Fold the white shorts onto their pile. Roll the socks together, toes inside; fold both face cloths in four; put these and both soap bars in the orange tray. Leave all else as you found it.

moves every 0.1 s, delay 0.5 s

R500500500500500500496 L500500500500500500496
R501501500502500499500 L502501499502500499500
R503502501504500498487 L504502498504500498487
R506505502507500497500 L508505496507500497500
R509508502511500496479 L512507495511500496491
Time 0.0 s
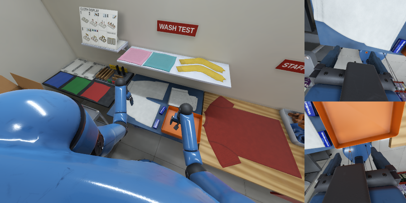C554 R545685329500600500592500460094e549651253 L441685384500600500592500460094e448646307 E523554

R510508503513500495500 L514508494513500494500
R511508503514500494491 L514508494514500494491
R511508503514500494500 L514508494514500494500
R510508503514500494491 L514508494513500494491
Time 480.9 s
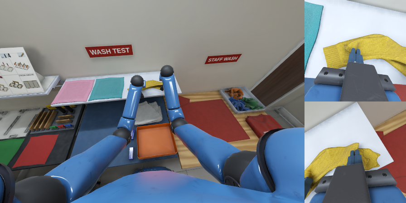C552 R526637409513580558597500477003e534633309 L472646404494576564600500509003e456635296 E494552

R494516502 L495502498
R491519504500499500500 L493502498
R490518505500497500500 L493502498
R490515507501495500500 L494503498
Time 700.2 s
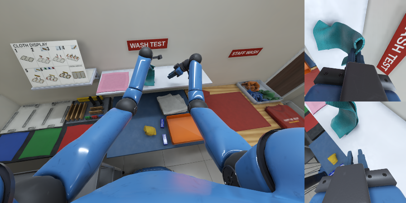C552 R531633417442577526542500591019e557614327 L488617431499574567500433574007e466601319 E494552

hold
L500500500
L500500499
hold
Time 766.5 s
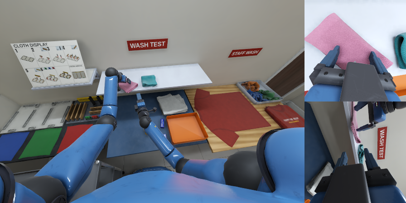C552 R471650379474510596497401510054e538655263 L437648420507581558599500487094e436624310 E494552

L502504494499517500500
L502504494499517500500
L502504494499517500500
L502504494500516500500
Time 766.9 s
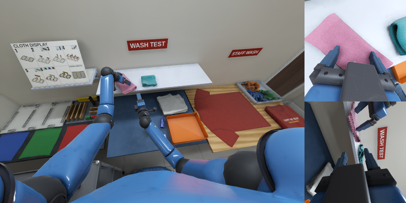C552 R471650379474510596497401510054e538655263 L438648419523582553592500460094e433622311 E494552

L502504494499512500500
L501504496499509500500
L501504497
hold
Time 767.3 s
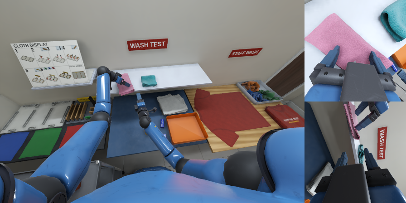C552 R471650379474510596497401510054e538655263 L439648416535582546579500438094e430619313 E494552

hold
hold
R494501501
R487503502501500500505
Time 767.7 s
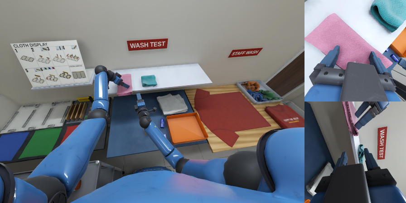C552 R471650379474510596497401510054e538655263 L440648414543582538566500425094e428616315 E494552

R479506503501501501500
R473508503501502501508
R470506503
R469504503502501500500
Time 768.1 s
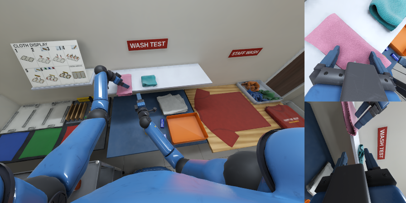C552 R471650379474510596497401510054e538655263 L440648414544581538565500424094e428616314 E494552

R468503502502502501500
R468502502502502501500
R470501504502502500500
R474501506502502500503
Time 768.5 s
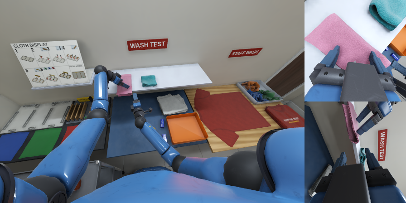C552 R462652380476509597498400508062e532654267 L440648414544581538565500424094e427616314 E494552

R482500509
R491500512
R497500508
R499500503
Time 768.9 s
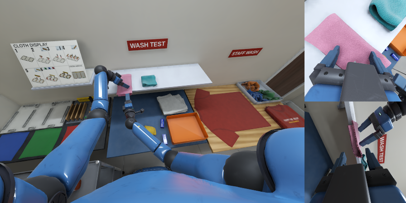C552 R448653381478505597499400505062e522650272 L440648414544581538565500424094e428616314 E494552

hold
hold
hold
hold
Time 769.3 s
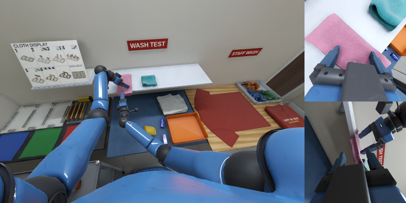C552 R440653385480503598499400503065e514645278 L440648414544581538565500424094e428616315 E494552

hold
R500500501500500500497
R501500503
R501500505
R500500506
R500500506500501500500
R501500506
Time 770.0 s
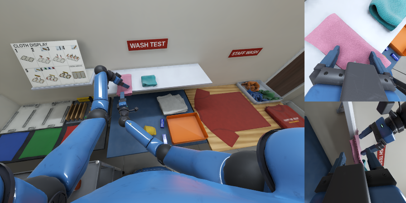C552 R439653385480503598499400503065e513645278 L440648414544581538565500424094e428616314 E494552

R501499506500500500495
R500499506
R500500506
R500500506
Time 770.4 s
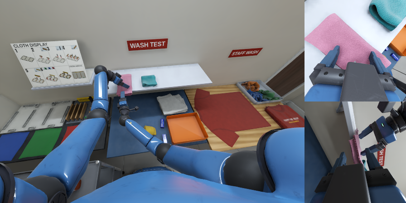C552 R440653387480503598499400503062e513645279 L440648414544581538565500424094e428616314 E494552

R500500506
R500499506
R500499506500500500488
R500499505
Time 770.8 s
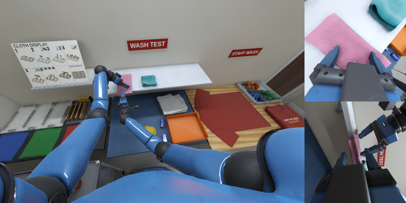C552 R440653390481503598499400503057e512644281 L440648414544581538565500424094e428616314 E494552

R501499505
R501499504
R500498502
R500497501499500500478
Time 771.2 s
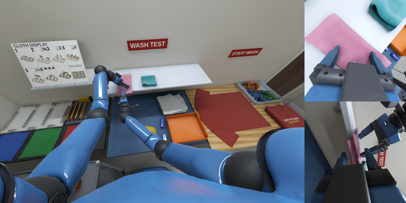C552 R440653392481503598499400503057e511643282 L440648414544581538565500424094e428616314 E494552

R500497500
R500498499
R500499499
hold
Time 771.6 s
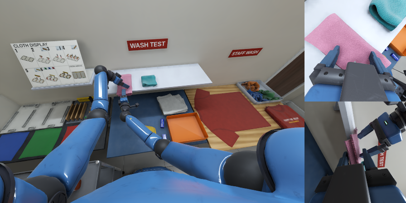C552 R440652394481503598499400503045e511642284 L440648414544581538565500424094e428616314 E494552

R500500500
R500500500500500500477
hold
hold
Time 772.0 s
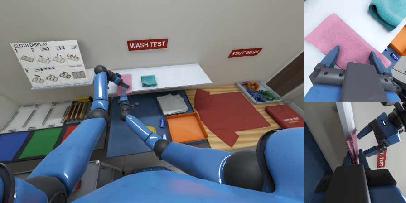C552 R440651394481504598499400504023e511642284 L440648414544581538565500424094e428616314 E494552

hold
hold
hold
hold
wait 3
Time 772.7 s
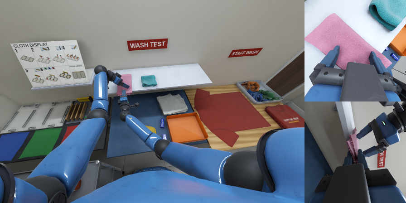C552 R440651394481504598499400504012e511642283 L440648414544581538565500424094e428616314 E494552

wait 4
R499500501
hold
hold
hold
L499498500
L498491500
R500499500499500500500 L496485499
R500497500498500500500 L492481499500500500497
R501495500497500500500 L487480497
